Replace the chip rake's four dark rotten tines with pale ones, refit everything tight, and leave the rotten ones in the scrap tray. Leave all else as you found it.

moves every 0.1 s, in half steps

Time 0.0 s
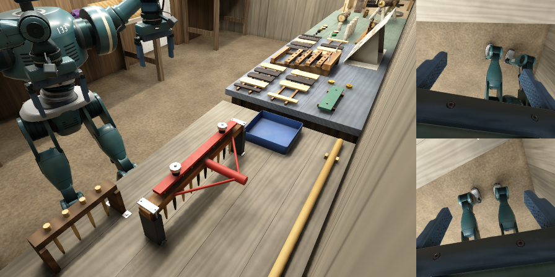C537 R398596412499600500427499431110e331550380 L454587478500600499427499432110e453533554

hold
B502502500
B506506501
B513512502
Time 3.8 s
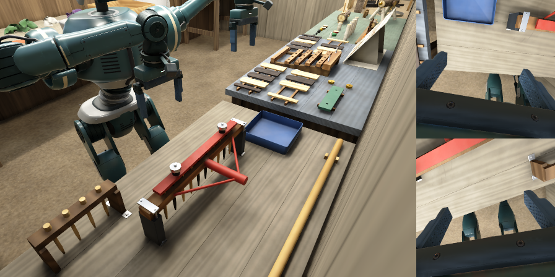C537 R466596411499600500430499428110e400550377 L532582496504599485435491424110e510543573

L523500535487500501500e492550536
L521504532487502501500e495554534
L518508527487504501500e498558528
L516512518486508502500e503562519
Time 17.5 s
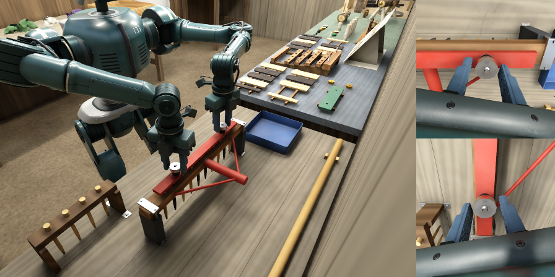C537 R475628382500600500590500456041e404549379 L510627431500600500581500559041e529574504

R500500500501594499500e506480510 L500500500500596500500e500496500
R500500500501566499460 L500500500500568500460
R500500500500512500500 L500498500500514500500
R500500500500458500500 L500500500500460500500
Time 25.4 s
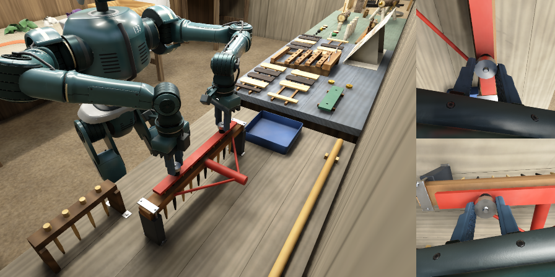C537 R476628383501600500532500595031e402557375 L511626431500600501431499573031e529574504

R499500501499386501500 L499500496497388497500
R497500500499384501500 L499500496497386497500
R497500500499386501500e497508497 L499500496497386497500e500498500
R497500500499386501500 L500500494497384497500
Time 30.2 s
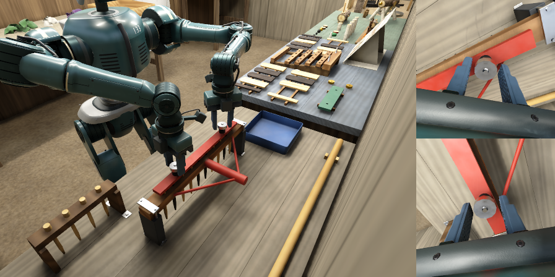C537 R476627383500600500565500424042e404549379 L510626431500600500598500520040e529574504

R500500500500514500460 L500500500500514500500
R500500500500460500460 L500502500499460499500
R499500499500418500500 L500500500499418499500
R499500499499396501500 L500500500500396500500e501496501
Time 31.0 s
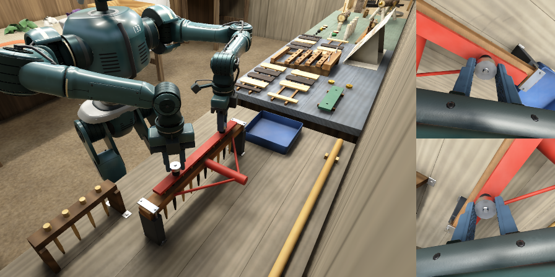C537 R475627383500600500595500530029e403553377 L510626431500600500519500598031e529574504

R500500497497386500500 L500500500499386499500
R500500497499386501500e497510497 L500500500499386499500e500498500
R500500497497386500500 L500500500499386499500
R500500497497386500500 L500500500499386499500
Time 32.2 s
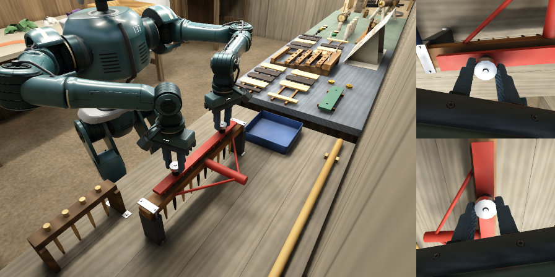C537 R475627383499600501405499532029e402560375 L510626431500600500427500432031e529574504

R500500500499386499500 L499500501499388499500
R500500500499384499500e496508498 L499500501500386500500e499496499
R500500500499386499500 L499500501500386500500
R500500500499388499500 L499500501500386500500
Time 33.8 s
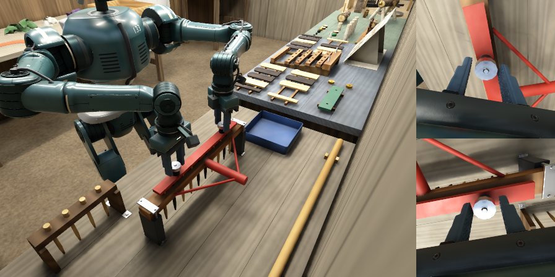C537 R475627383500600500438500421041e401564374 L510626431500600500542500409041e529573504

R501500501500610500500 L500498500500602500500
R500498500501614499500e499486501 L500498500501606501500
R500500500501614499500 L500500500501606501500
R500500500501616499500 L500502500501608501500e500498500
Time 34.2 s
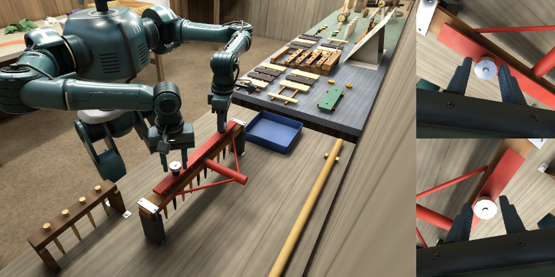C537 R476627383500600500400500493041e402562374 L510626431500600500467500406041e529574504

R499502501500614500500 L500502500500606500500
R499500501500614500500 L501500499500604500500
R500500500501614499500 L499500499501606499500
R500500500501614499500e500490503 L500500500503606500500e502496496
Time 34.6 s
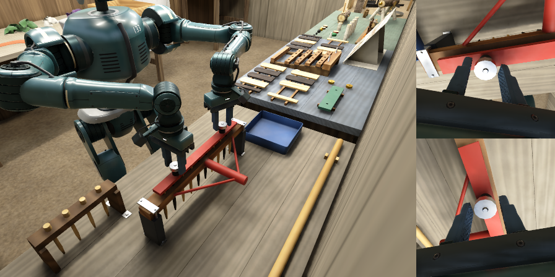C537 R475627383500600500428500569041e402561374 L510626431500600500410500456041e529574504

R500500500501614499500 L500500500501608501500
R500498500500614500500 L501498499501606501500
R500498500501614501500e504486504 L500500500500606500500
R500500500501614499500 L500500500500606500500
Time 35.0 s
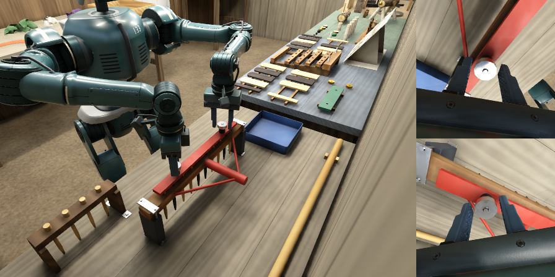C537 R475627383500600500503500600041e402558375 L510626431500600500405500531041e529574504

R500500500501614499500 L500500500501606501500e500498500
R500500500500614500500 L500500500501606501500
R501500499500614500500 L499500499500606500500
R500502500500614500500e504484507 L500502500500606500500e500498500
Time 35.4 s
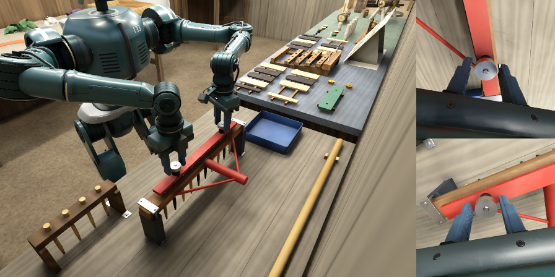C537 R475627383500600500576500565041e402556376 L510626431500600500455500589041e529574504

R499500501501614499500 L500500500500606500500
R499498501501614499500 L500498500500604500500
R500500500501614499500 L500500500501606501500
R501500499500612500500 L500502500503606500500e499498496
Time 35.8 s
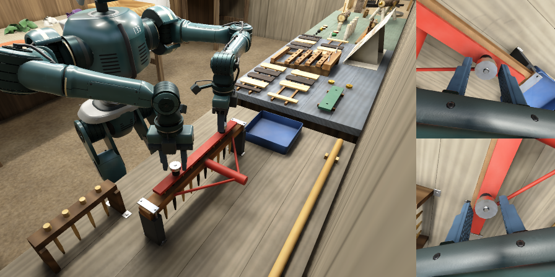C537 R475627383500600500599500487041e403552377 L510626431499600500530500595041e529574504

R500500500501614501500 L500500500500606500500
R501500501501610499500 L499498499500604500500
R500500500501594499500e505482509 L500500500501604501500
R500500500500574500500 L501500499501604501500
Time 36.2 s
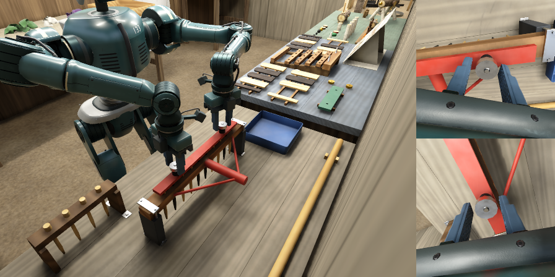C537 R475627383500600500564500423041e404549379 L510626431500600500588500547041e529574504

R500500500500544500500 L501500499500590500500e501496499
R500500500500510500460 L500500500500564500460
R500500500500474500500 L500500500500512500500
R500500500500442500500 L500500500500458500500
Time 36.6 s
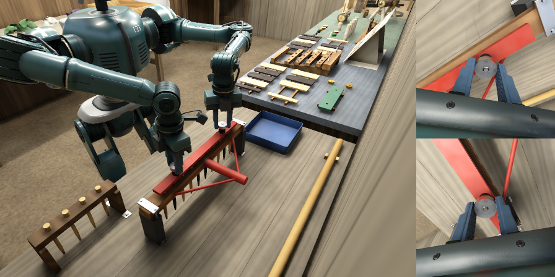C537 R475627383500600500565500424029e404548379 L510626431500600500598500521031e529574504

R499500501500414500500 L500500500499416499500
R499500501499398501500e493510495 L499500499499396499500e500496500
R499498501499388501500 L499500499499388499500
R499498501499384501500 L497500500499386499500
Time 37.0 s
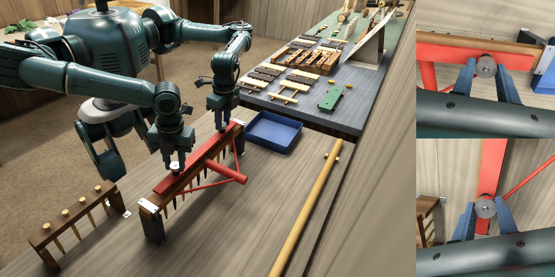C537 R475627383500600500599500490029e403551378 L511626431500600500557500582031e529574504

R499498501499386501500e496510496 L497500500499386499500e500496500
R499498501499386501500 L497500500499386499500
R499498501499386501500 L497498497499386499500
R499498501499386501500 L497498497499386499500
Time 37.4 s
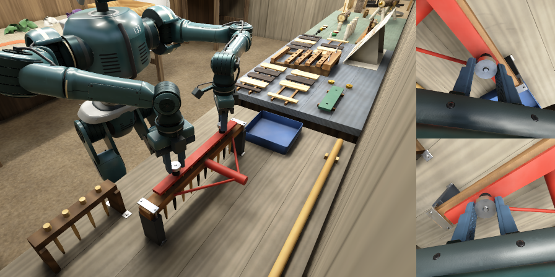C537 R476627383500600500575500566029e403554376 L511626431500600500477500597031e529574504

R499498501499388501500e500510497 L497498497497388500500e499496499
R499498501499386501500 L497498497497386500500
R499498501499386501500 L496498496497386500500
R497498500499384501500 L498498494497384497500
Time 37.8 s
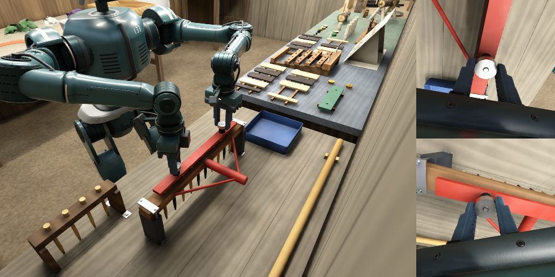C537 R476627383500600501501499600029e402557375 L511626432499600501412499548031e529574504

R497496500497386500500 L498498494497386497500e499496499
R497496500497386500500 L498498494496388498500
R497496500497386500500 L500498494496386498500
R497496500497386500500e499506499 L500496494497386497500e500494500
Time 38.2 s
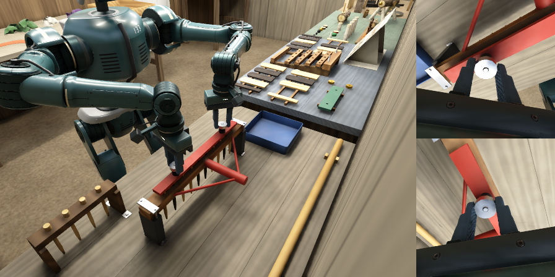C537 R476627383500600501426499568029e402560375 L510626432499600501405499468031e529574504

R497496500497386500500 L500496494497386497500
R497496500497386500500 L502496496499386496500
R497496500497386500500 L502496496497386497500
R497496500497386500500e499504499 L502498496497386497500e500494500
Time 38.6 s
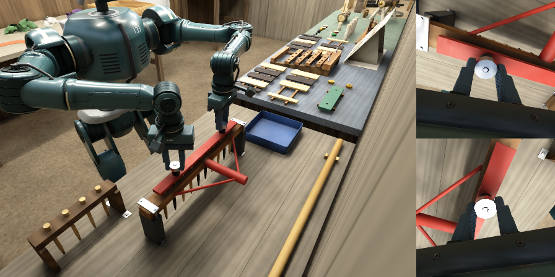C537 R475626383500600500400500491029e402562374 L510626431500600501460501408031e529573503

R499496499499384499500 L502498496497384497500
R499498499499386501500 L502498496497384497500
R500500500499386501500 L503498497497386497500
R499500501499388501500 L501496499496388498500e501496504
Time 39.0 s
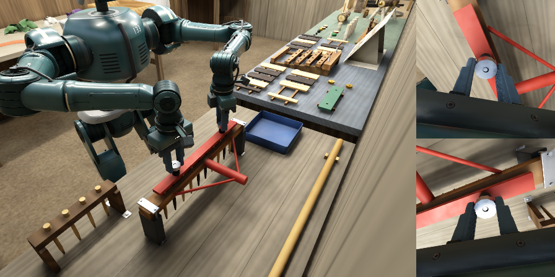C537 R475626383500600500440500420029e401563374 L510626431500600501541501409031e529573503

R500500500500406500500 L501496499497404500500
R500498500500426500500 L501498499499426499500
R500500500500458500500 L501500499500458500500
hold
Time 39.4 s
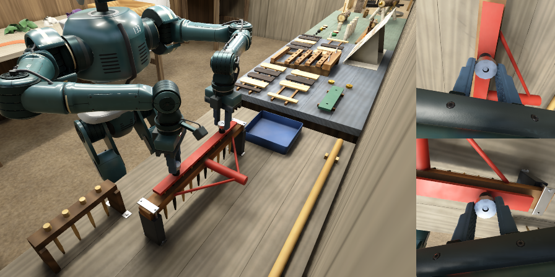C537 R475626383500600500481500402029e401565374 L510625431499600500577501436031e529573504

R500500500500498500500
hold
R500494500 L500496500
R499476501 L500478500
R491458505500504500500 L496462504500506500500
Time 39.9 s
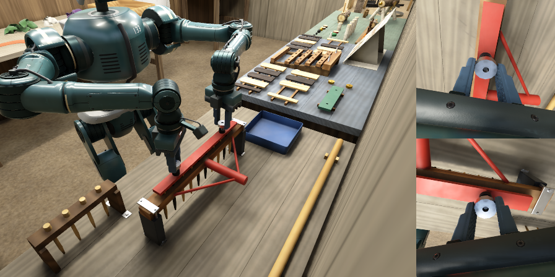C537 R475624383500600500481500402029e401564374 L510624431499600500577501436031e529572504

R460462525500530500500e465470494 L469464519500534500500
R427478544500560500500 L441478536500568500500e505484517
R408500556500576500500 L428492545501588499500
R406518557503580500500 L426504547503594500500
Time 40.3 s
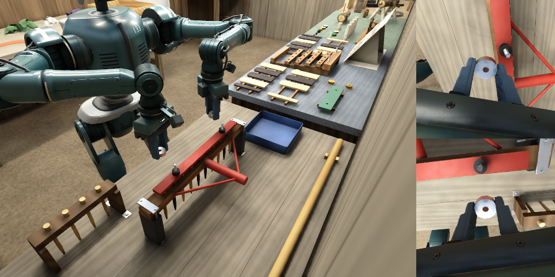C537 R463619391500600499448500415029e390559371 L500618437500600500545499411031e530569506

R410538556503580500500 L428518545501594501500
R418550552501580501500 L432524544501594501500
R428570545501580501500 L435534542501594501500
R441586536503580500500 L438546539501594501500e499520493
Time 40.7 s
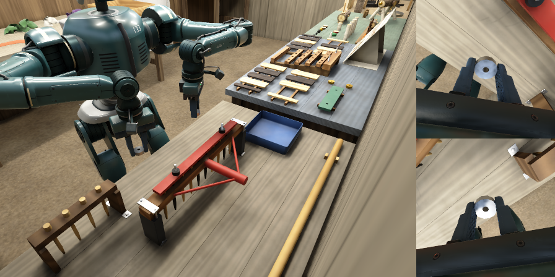C537 R445630402500600499409500458029e379562369 L486623446500600500477500403031e530573507

R456598526503580500500 L444558534501596501500
R471604518500580500500e502542496 L456564529501594501500
R482610510500582500500 L465572523501594501500
R494610505500580500500 L473578518501594501500
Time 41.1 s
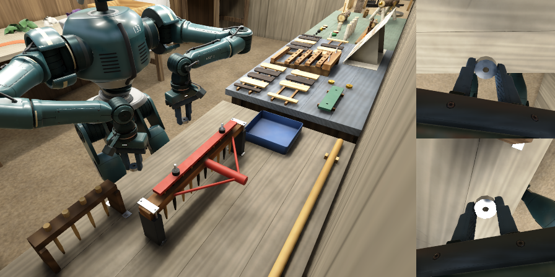C537 R438652406500600500401500515029e378572368 L476637453500600500420500440031e529579505

R499604501500574500500 L481582512500596500500
R500590500500562497500 L490584506500596500500e493532493
R500564500500538497500 L494584502500594500500e494524490
R499540499 L497584503500594500500
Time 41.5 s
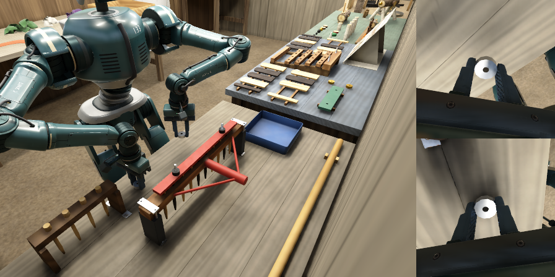C537 R438671406500600500417500556029e380584369 L473656454500600500400500507031e528587504

R500516500 L500578500500586500500
R500504500 L500574500500576500500
L500556500500546500500
L501534501500516500500
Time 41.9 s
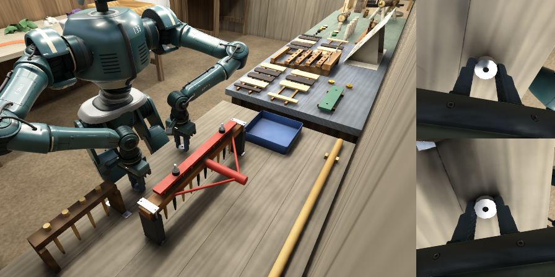C537 R438673406500600500418500557029e381585369 L473671455500600500417500555031e526592502

L500516500
hold
L500502500
hold
R500500500 L500500500500500500500
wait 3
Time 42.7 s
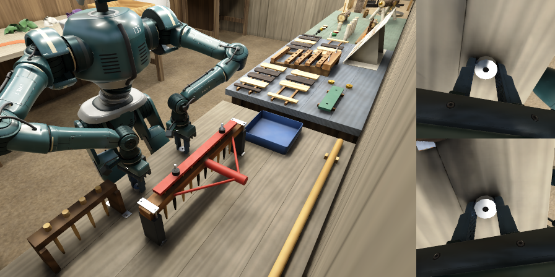C537 R438673406500600500418500557029e381585369 L473672455500600500417501556031e526593502

R500500500500500500512 L500500500500500500512
R500502500
L500502500
hold
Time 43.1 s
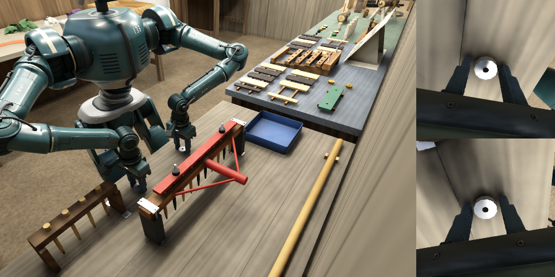C537 R438673406500600500418500557041e381585369 L473673455500600500418501557043e526593502

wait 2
R500498500 L500498500
R500482500 L500482500
R500462500500500500493 L500460500500500500491
R500434500 L500434500
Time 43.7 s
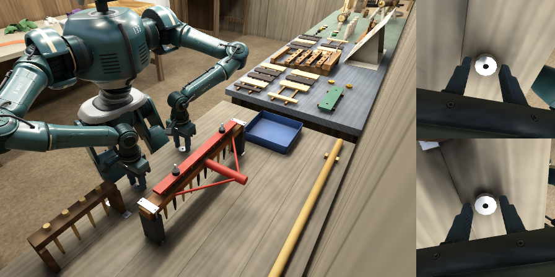C537 R438669406501600500418500557038e380583369 L473669455500600500418500557043e526591502

R500412500 L501412499
R503398497 L503400497
R507396496 L506398495
R513400494e496446501 L513400491e507438507
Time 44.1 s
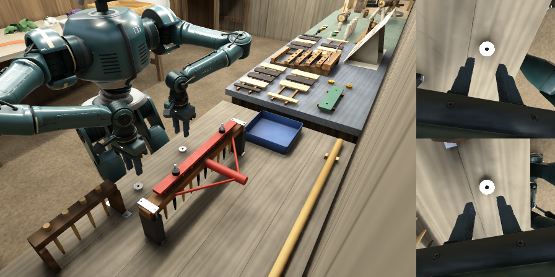C537 R438649405501600500417501557034e376574368 L473648454500600499418501557034e529581504

R522402489e501464501 L521402487e505438509
R534404481e512450505 L534404478
R544412471e521452505 L546412470
R559426464e532464506 L559426464501498501500
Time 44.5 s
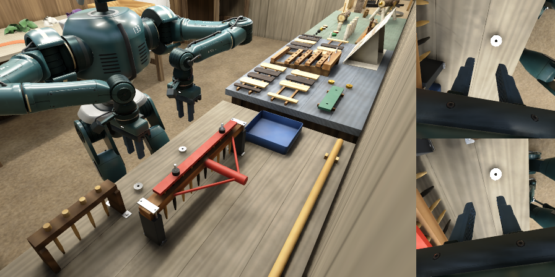C537 R445629401500600500417500556034e378564369 L480628450500600499418500557034e530569506

R569442457e544476507 L571442456
R578460449 L579460451
R584474447 L584474447
R587490447 L585492445
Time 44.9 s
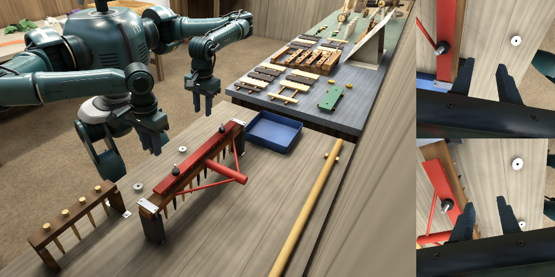C537 R461619391500600500417500556034e389560371 L496618440499600500417499556034e529565507

R585504445 L585504445
R565532458 L566530460e497514484
R537560475 L538558477e498518489
R513562491 L513562491e500526494
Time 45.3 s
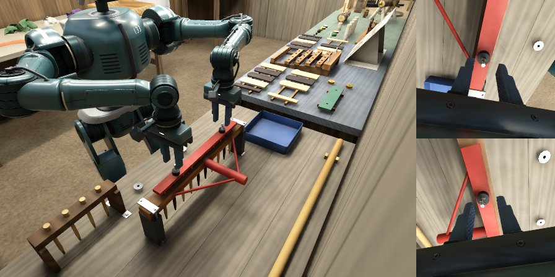C537 R475625383500600500417499556034e400564373 L510624431499600500417499556034e529568504

R503546497 L504546496e501524499
R500524500 L500524500499500499500e501512501
hold
hold
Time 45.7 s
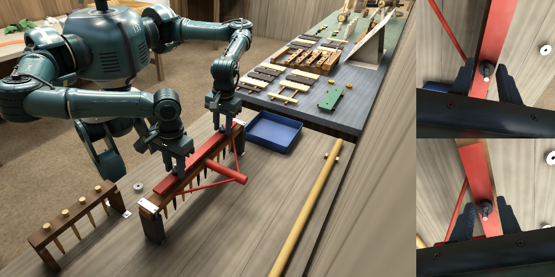C537 R475631383500600500417500556034e401567373 L511631431500600500417500556034e529571504

R500500500500500500466 L500500500500500500466
hold
hold
hold
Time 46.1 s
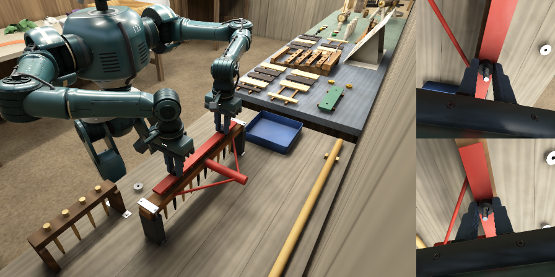C537 R475631383500600500417500556021e401567373 L511631431500600500417500556021e529571504

hold
hold
R500480500 L500478500
R499458501 L499456501
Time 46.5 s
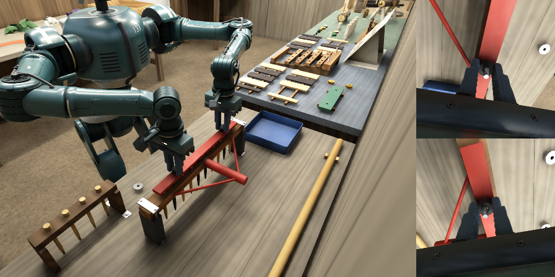C537 R475628383500600500417500556021e401566373 L511628431500600500417500556021e529571504

R485442516 L486442515
R470442535 L470442532
R442462565 L445464562
R427484584 L430484581e510486547
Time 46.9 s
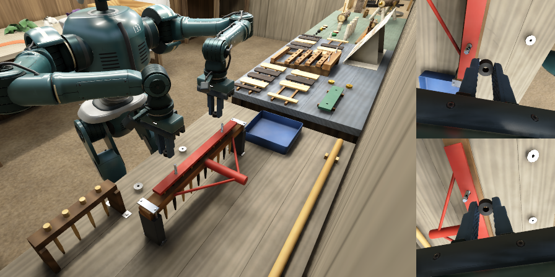C537 R467619391501600499417501556021e396561372 L503618440500600499417501556021e530566508

R430514581e461494492 L429514579
R433530575e468498494 L433530575
R436542573e475510493 L435544574
R441558569e486522494 L438558569
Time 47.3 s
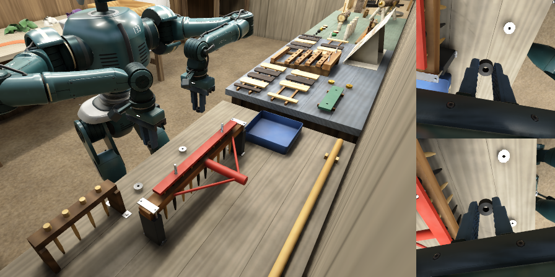C537 R453626407501600500417501556021e389561371 L489625456501600500417501556021e532567517

R453576555e499532496 L450572555
R461588543e506540498 L461586543
R471598531e507544496 L471596531
R483600520e511550498 L480600520
